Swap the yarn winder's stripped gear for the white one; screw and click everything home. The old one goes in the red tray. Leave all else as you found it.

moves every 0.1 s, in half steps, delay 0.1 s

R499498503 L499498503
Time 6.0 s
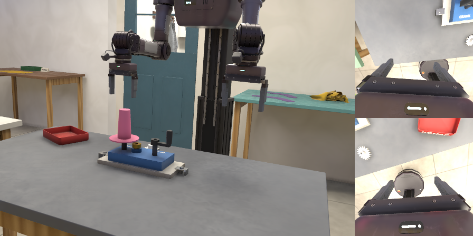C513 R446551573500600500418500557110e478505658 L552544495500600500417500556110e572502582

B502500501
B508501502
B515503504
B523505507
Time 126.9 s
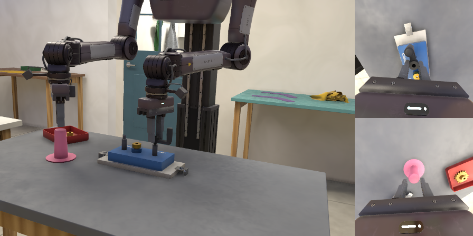C513 R411564495500600500460500591036e447503577 L487570482500600500438500422024e552505542

L501506502
L503502501
hold
hold
R503498501500500500524
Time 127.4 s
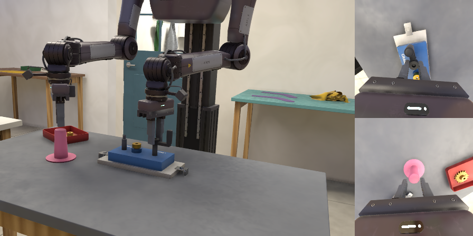C513 R411564495500600500460500591036e447503577 L487571482500600500438500422024e551505543

hold
hold
hold
hold
hold
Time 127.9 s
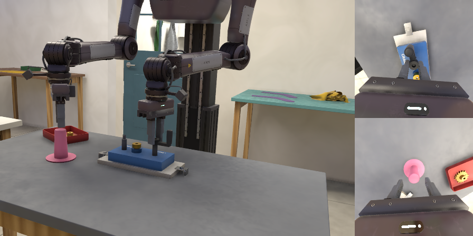C513 R411564495500600500460500591060e447503577 L487571482500600500438500422024e551505543

R501500502
R501512502 L503508501
R501526502 L501516502
R502544499e475496496 L503524501
R499560498 L503532501
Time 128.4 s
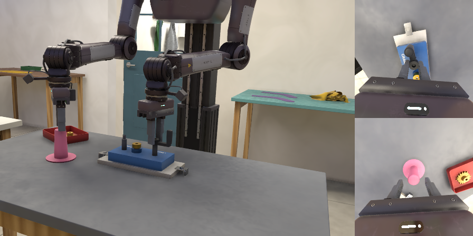C513 R411568495500600500460500591060e446503577 L487572482500600499438499422024e551505543

R497562497 L503534501
R499554496
R501540496 L504524501
R501528496 L504514501
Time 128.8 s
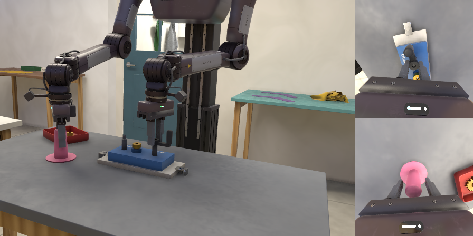C513 R411581495500600500460500591060e441502575 L487572482500600500437500422024e550505543

R501522497 L503506501
R502516499 L503500501
R503508501 L503496501
L503492501
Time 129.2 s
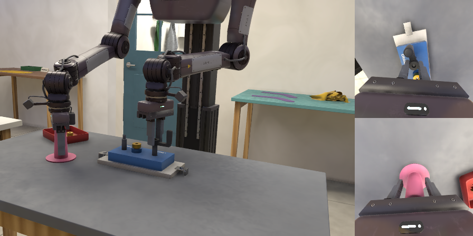C513 R411586494500600500460500591060e439501574 L487572482500600500437500422024e551505543

L503492501
hold
hold
hold
L503498501
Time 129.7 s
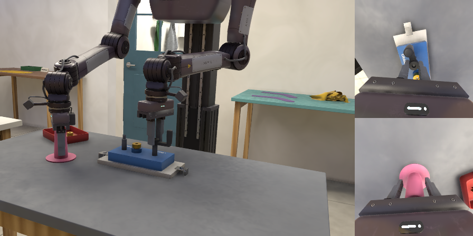C513 R411586495500600500460500591060e440501575 L487572482500600500438500422024e551505543

hold
hold
R501498502
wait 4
R503498501500500500460 L503498501500500500518
R503498501500500500460
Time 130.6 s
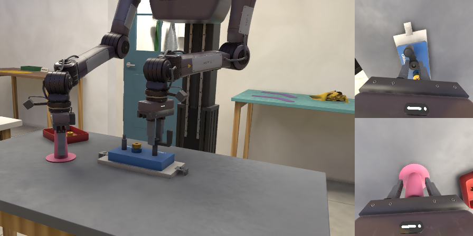C513 R411586495500600500460500591060e439501575 L487572482500600500438500422024e551505543

R503498501500500500460
hold
hold
R503498501501500502460 L501500502
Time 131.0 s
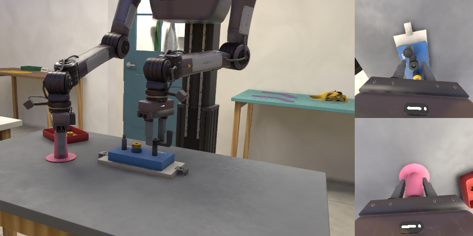C513 R411586495500600500460500591041e440501574 L487572482500600500438500422042e551505543

R503498501501500502490
R501498502500500500490
R501498502500500500490 L503496501
R503486501500502500500 L503480501
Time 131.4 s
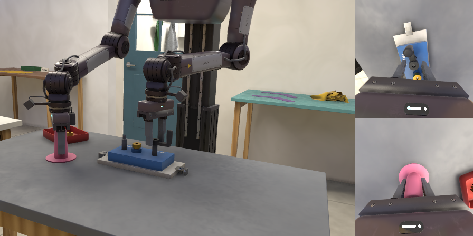C513 R411586495500600500460500591039e439501574 L487572482500600500438500422042e551505543

R504470501 L504458501
R520454502500506500500 L514438497
R537444502500510500500 L530428494
R557440499500510500500 L557436488
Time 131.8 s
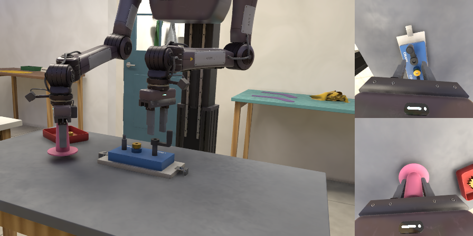C513 R414579495500600500463500593039e442502576 L488562482500600500438500422042e554505541

R575442497500510500500 L582456481
R584448498500510500500 L598480476
R589456498500510500500 L601498475
R590462498500510500500 L602512476
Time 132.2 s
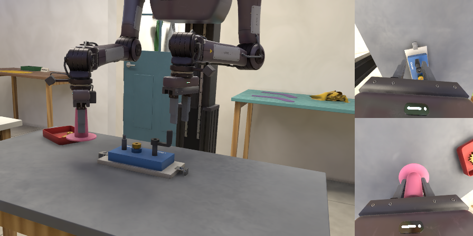C513 R430567494500600499470500596039e451504581 L507554477499600500438500422042e564505543

R590466498500510500500 L599520475
R591472499500512500500 L594524477
R591480499500512500500 L586528480
R578492498500510500500 L567524485
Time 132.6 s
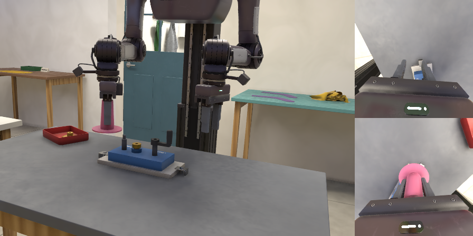C513 R451560493499600499479500598039e455505584 L529558472499600500438500422042e565505552

R559504498500510500500 L545516490
R532514501499508498500 L524508496
R511520502
hold
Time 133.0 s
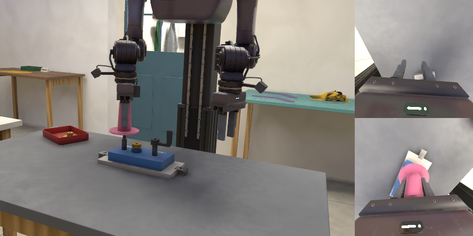C513 R462562493500600500485500599039e456505584 L537562469500600500438500422042e562505555

R499502503500500500500
hold
hold
hold
hold
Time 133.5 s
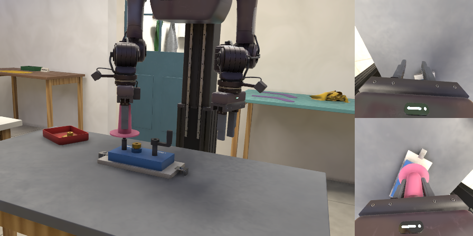C513 R462563493500600500485500599039e456505583 L537562469500600500438500422042e563504555

hold
R497498503 L497498503
hold
R499500503
hold
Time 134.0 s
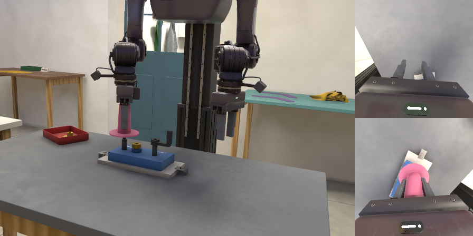C513 R462563493500600500485500599039e456505584 L537562470500600500438500422042e563504555

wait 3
R498500501
R498504501
R501506502
R501506502
